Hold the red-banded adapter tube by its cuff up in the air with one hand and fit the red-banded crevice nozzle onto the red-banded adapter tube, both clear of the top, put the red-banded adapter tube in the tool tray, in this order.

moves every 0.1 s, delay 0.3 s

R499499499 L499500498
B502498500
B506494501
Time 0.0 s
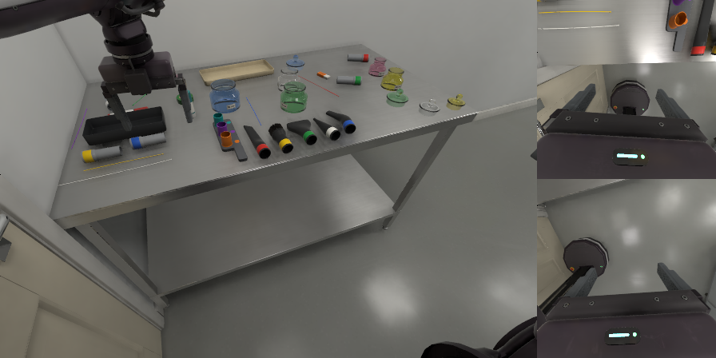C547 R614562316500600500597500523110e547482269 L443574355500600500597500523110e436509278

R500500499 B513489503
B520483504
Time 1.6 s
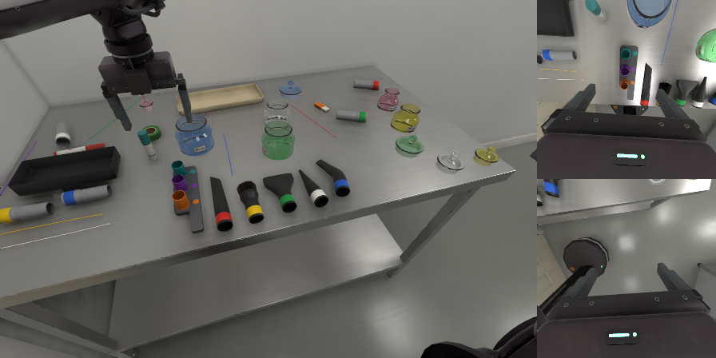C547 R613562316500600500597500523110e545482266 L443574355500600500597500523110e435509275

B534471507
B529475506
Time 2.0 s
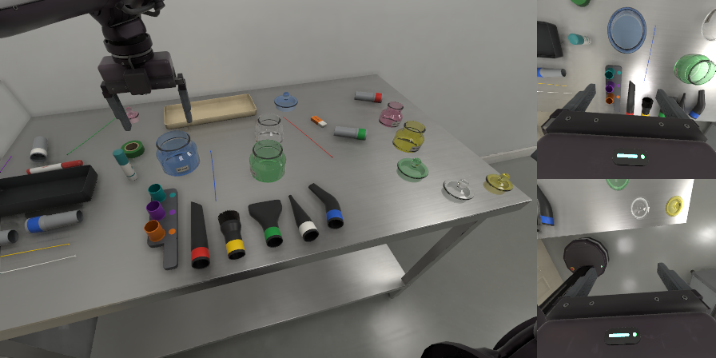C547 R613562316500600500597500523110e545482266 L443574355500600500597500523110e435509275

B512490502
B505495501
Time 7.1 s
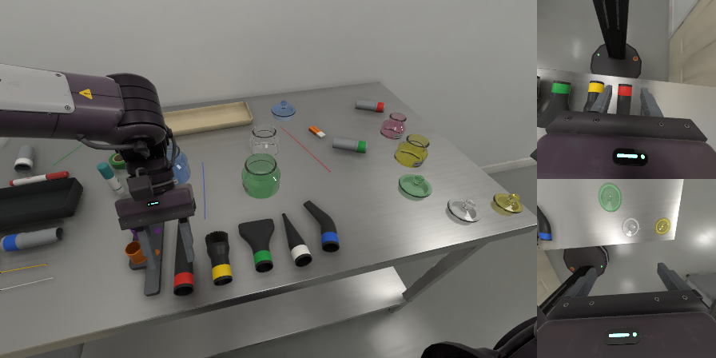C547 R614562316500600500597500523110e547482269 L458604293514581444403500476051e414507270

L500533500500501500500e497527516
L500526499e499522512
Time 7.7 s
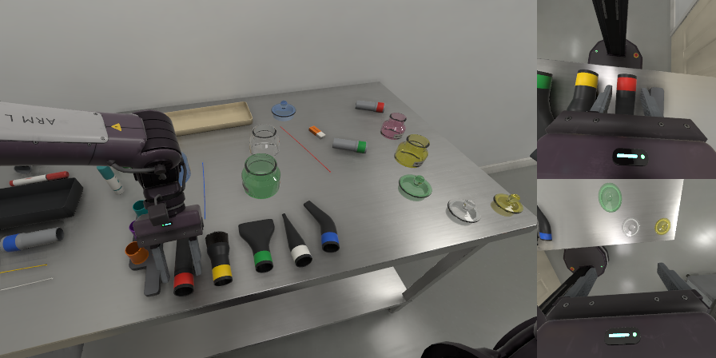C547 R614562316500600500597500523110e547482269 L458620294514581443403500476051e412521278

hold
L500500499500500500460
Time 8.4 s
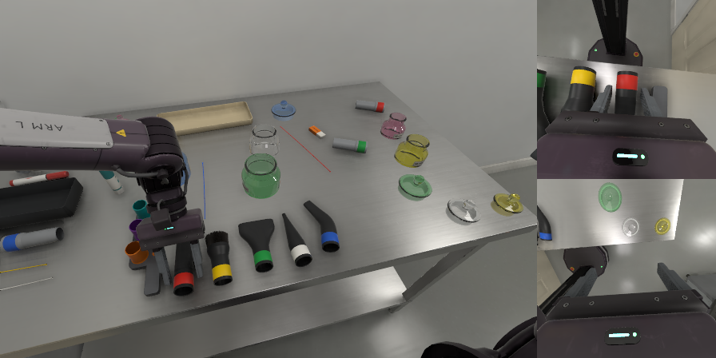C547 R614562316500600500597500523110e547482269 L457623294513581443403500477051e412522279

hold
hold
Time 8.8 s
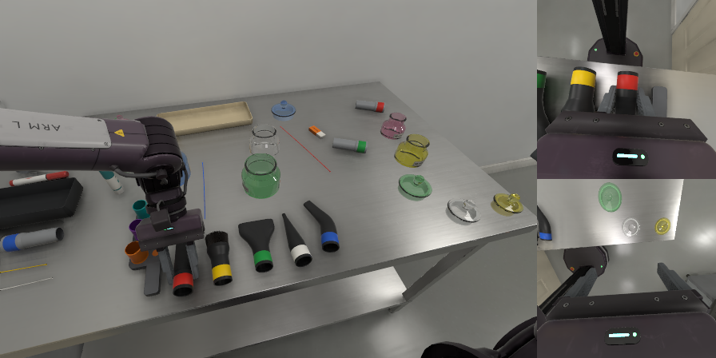C547 R614562316500600500597500523110e547482269 L457623294513582444403500477035e411522278

L499497499
L499493499
L500483499
L500473499
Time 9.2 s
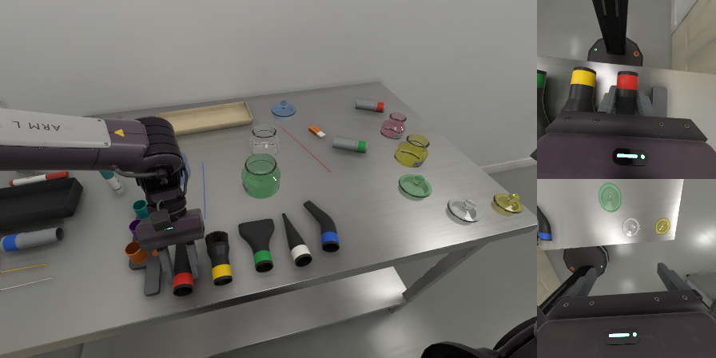C547 R614562316500600500597500523110e547482269 L457623294513582444403500476035e411522278

L499463499
L499456498
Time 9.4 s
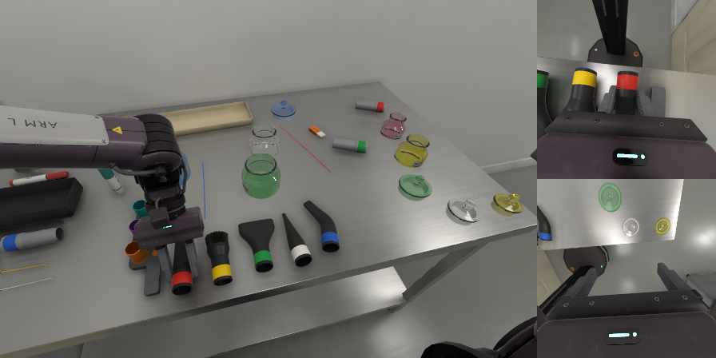C547 R614562316500600500597500523110e547482269 L457621294513582444403500476035e411521278

L500456498
L500462499
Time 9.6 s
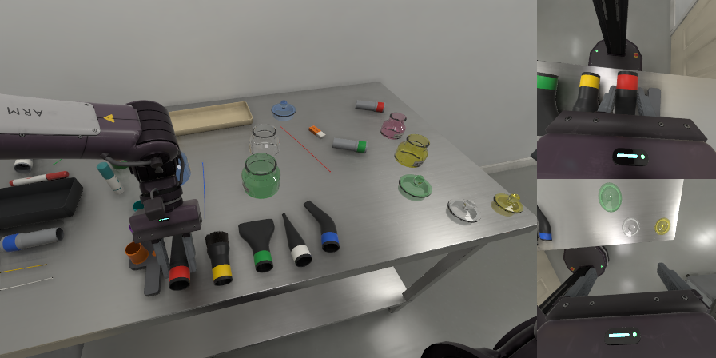C547 R614562316500600500597500523110e547482269 L457614294513582444403500476035e411518276

L499473499
L499484499
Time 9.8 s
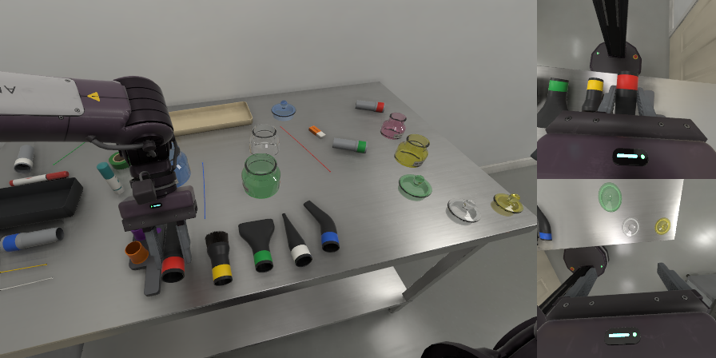C547 R614562316500600500597500523110e547482269 L457606294514582444403500476035e411512272

L499492499
hold
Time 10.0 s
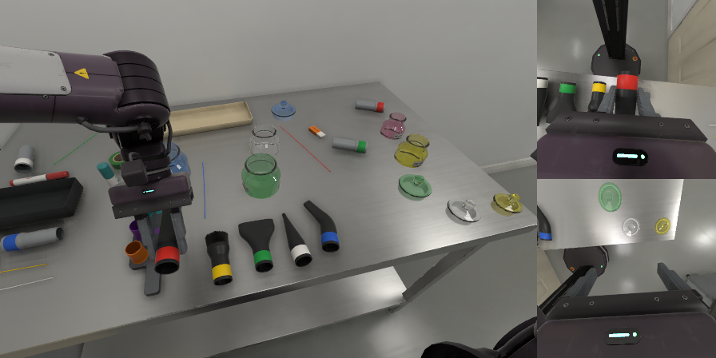C547 R614562316500600500597500523110e547482270 L458596294514582444403500476035e413507270

hold
L500500498
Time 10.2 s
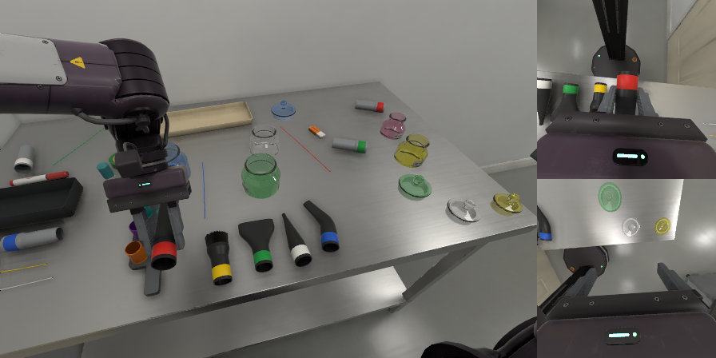C547 R614562316500600500597500523110e547482270 L457593294513582444403500476035e414505268

hold
B499495506
B497488516
B494479527
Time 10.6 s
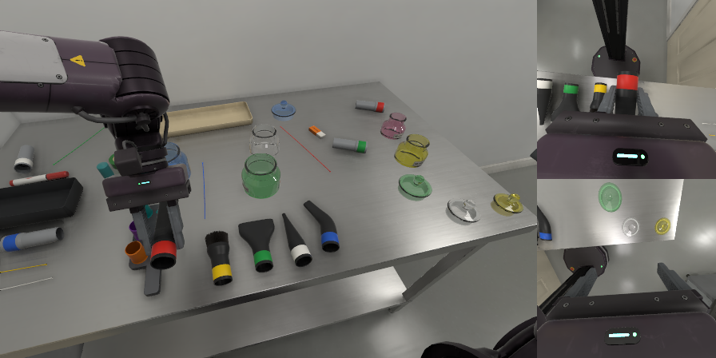C547 R614562316500600500597500523110e547482269 L457593294513582444403500476035e415505268

B492470537
B491462547
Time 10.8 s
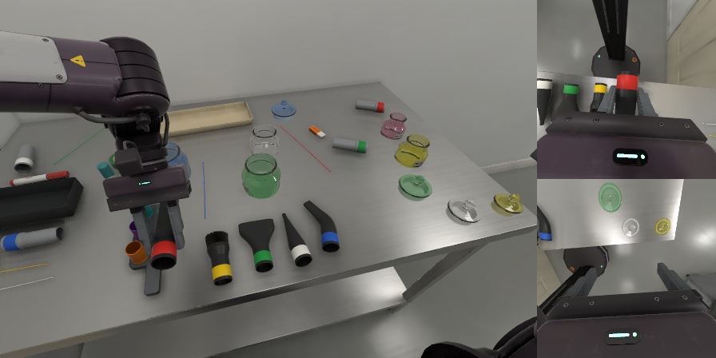C547 R614562316500600500597500523110e547482269 L458593294514582444403500477035e415505268

B489456556
B488451563
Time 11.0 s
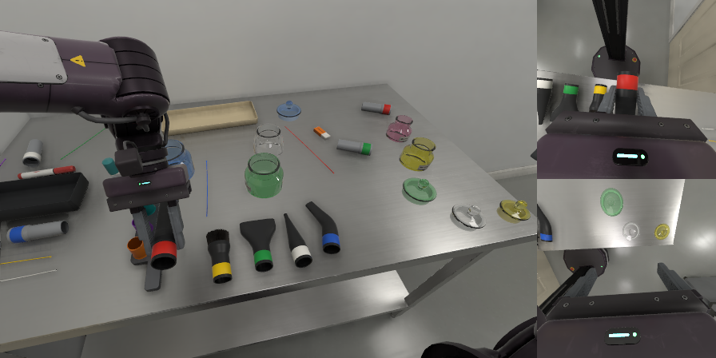C547 R614562316500600500597500523110e548482269 L458593294514582444403500476035e416505268

B488446568
B488442572
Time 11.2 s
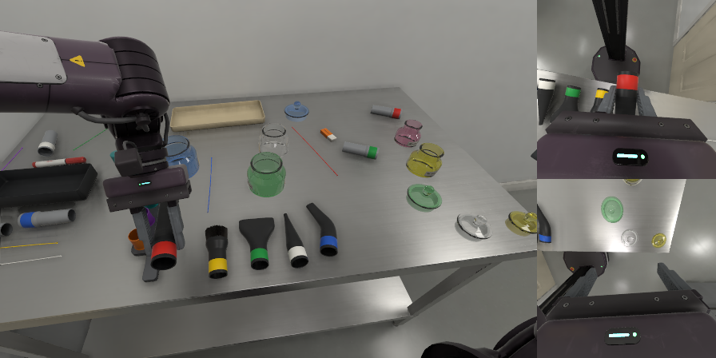C547 R614562316500600500597500523110e549482270 L458593294514582444403500476035e417505266

B487441575
B487441575
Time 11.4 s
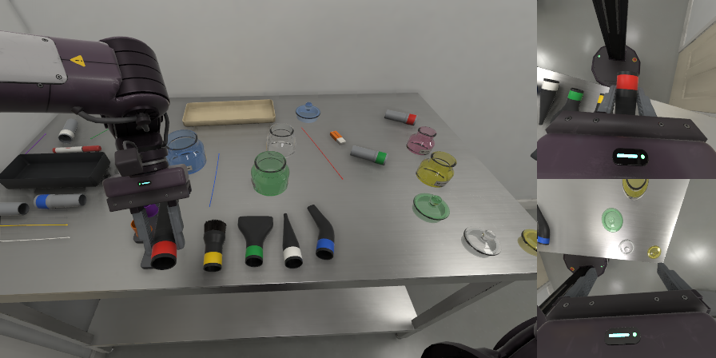C547 R614562316500600500597500523110e547482270 L458593294514582444403500476035e415505268

B487441575
B488443572
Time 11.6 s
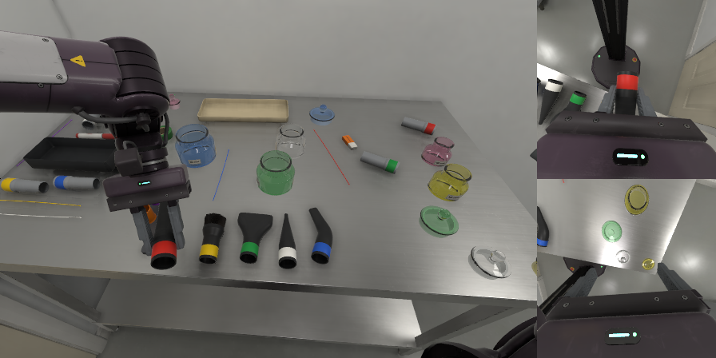C547 R614562316500600500597500523110e547482270 L458593294514582444403500476035e415505268

B488447568
B489452561
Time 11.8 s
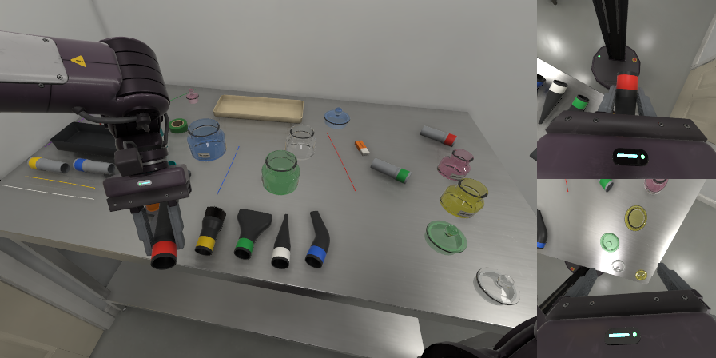C547 R614562317500600500597500523110e547482270 L457593294513582444403500476035e414505268

B490458554
B492464546
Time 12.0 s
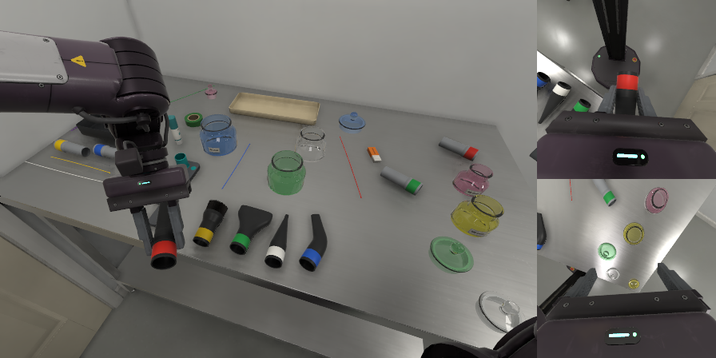C547 R614562317500600500597500523110e547482270 L457593294513582444403500476035e414505269

B493472536
B495480525
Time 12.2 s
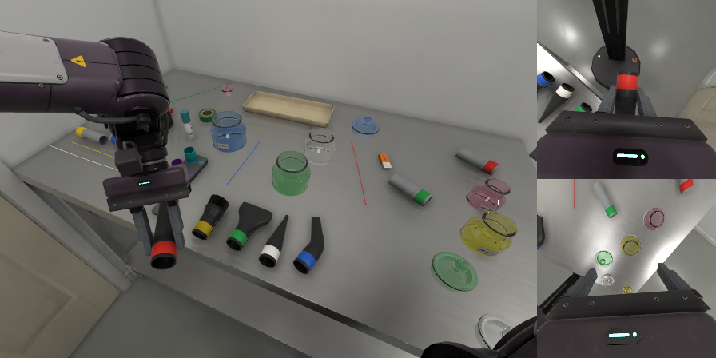C547 R613562317500600500597500523110e546482270 L457593294513582444403500476035e414505268

B497489514
hold
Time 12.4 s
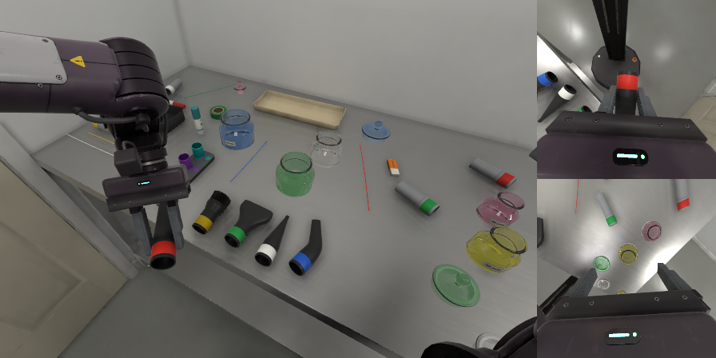C547 R613562317500600500597500523110e546482270 L457593294513582444403500476035e414505268

hold
hold
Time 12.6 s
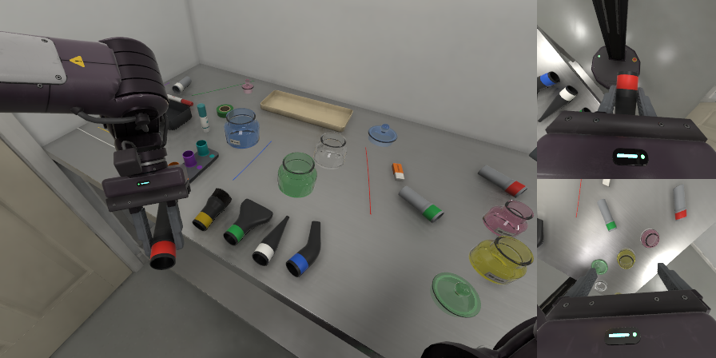C547 R613562316500600500597500523110e546482270 L457593294513582444403500476035e414505267

hold
hold
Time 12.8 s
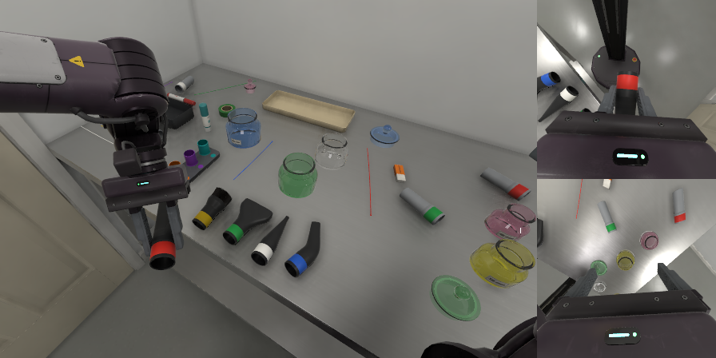C547 R613562316500600500597500523110e546482269 L457593294513582444403500476035e413505268

hold
hold
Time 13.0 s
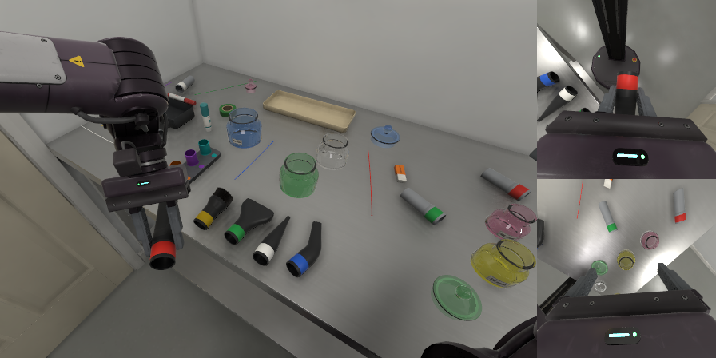C547 R613562316500600500597500523110e547482269 L457593294514582444403500476035e415505268

hold
R503502502501499500460 L501499502501497500500
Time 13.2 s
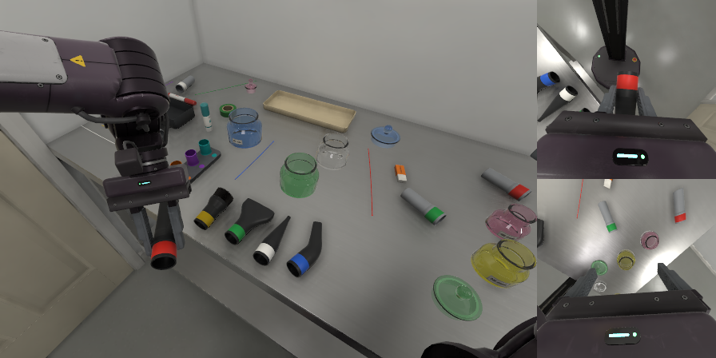C547 R614562316500600500597500523110e547482269 L458593294513582444403500477035e415505268

R509506506503498501460 L505499506502493501500
R518513512506497503460 L511499513503488503500
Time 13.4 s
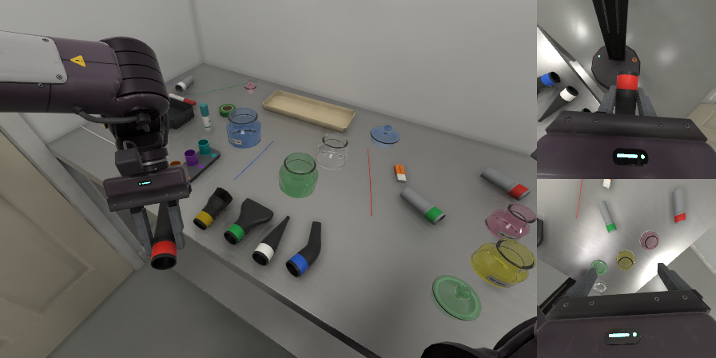C547 R614562316500600500597500523110e547482269 L457593294513582444403500477035e414505268

R526519518508495504460 L517498519504483504500
R532525523510494505464 L521497525505478504500
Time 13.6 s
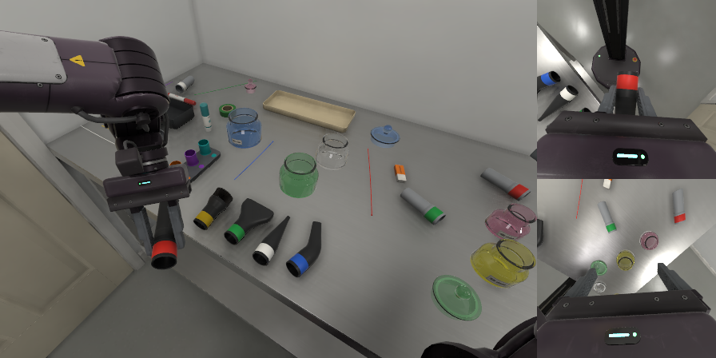C547 R614562317500600501597500523110e548482270 L458593295514582445403500475035e414505268

R535528526512493505500 L522497528505474503500
R537528527512493504500 L522497529504473502500
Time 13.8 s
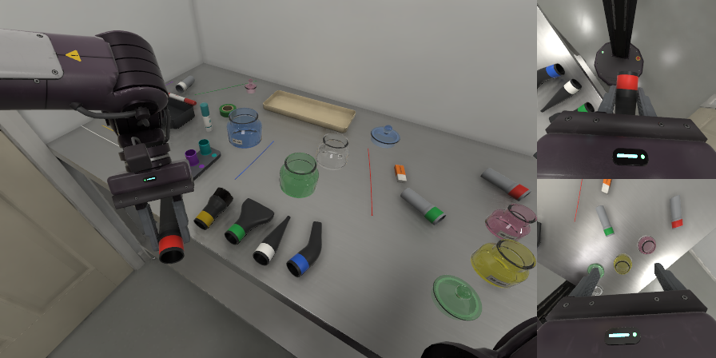C547 R618565320498600505597501525092e553483272 L460593298517583448406498466035e413507269

R537526527513493504500 L522496529504473502500
R537526527513493504500 L522496529503472501500
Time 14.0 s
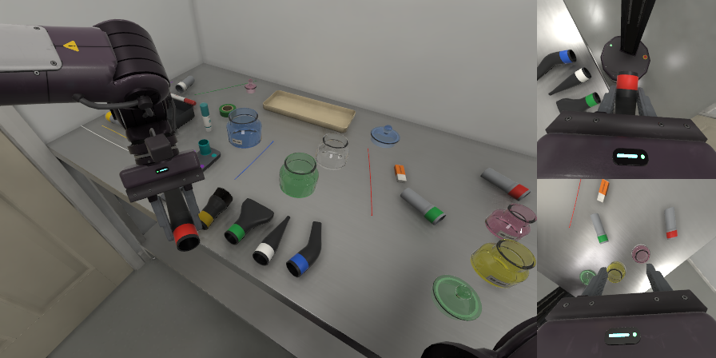C547 R625571325493599511595503530063e563485274 L465592303523586454413497451035e410510270

R536527526513493504500 L522496529502472500500
R532529524512494503500 L522496529502473499500
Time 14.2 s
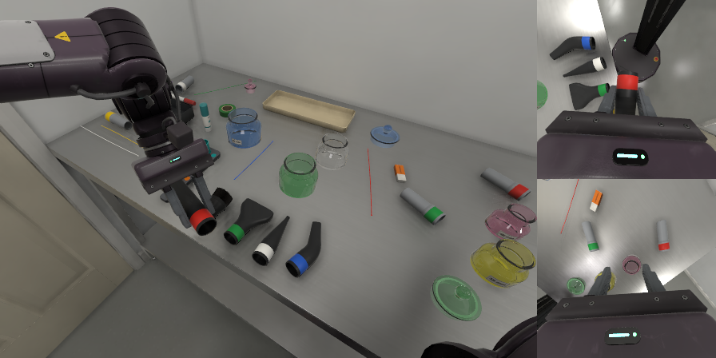C547 R634577331489597519593504536056e575489276 L470592310530588462425497434035e407514272

R527529520510496502500 L522496529501473498500
R518528513507497501500 L519496526500475497500
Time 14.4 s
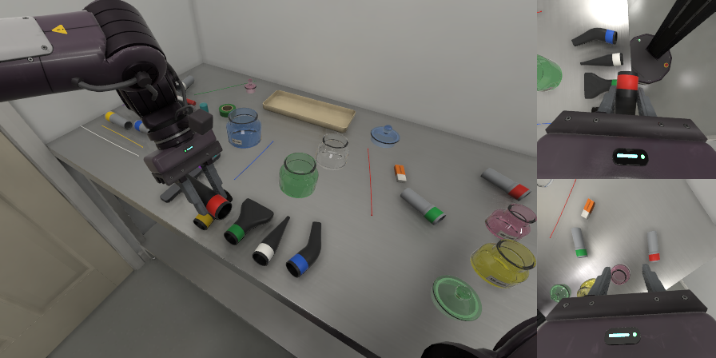C547 R642584337484595528591504541056e588496276 L475591317536589471441498420035e406518273

R509525507505498500500 L515496522500479497500
R503518502 L510497515501486497500
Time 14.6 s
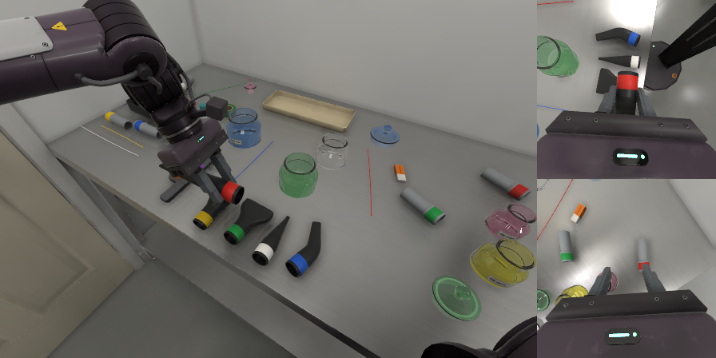C547 R649590343479591535589502546056e599505276 L480590324541589480459499409035e405522275

R500510499 L506498508501492498500e503502503
R499504498 L503498503500496499500
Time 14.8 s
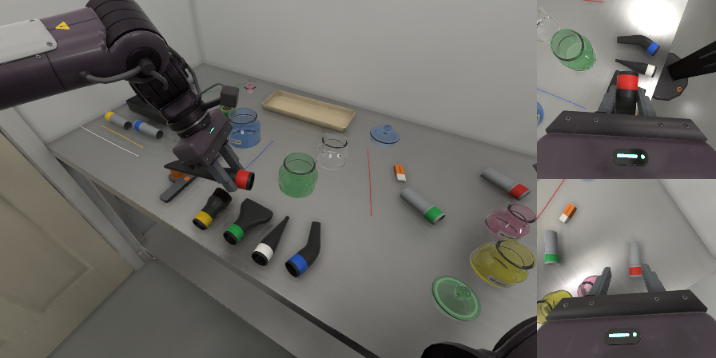C547 R654597346477589539588501548056e606512275 L485590330546588488478499403035e405525277

hold
hold
